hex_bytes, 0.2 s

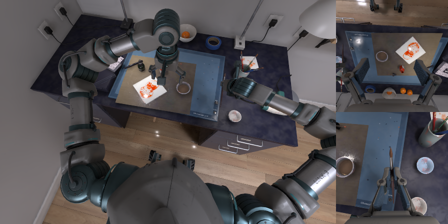R 294 640 422, 3 79 61, 100 0 -4, 7. L -4 477 336, 0 100 0, -98 0 21, 96. Base. Head 12 67. Camera 1542, 0 92 38, 100 0 0

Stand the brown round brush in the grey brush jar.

8EB9517798029C17F9FFE8007FC800800800800000800800800800800
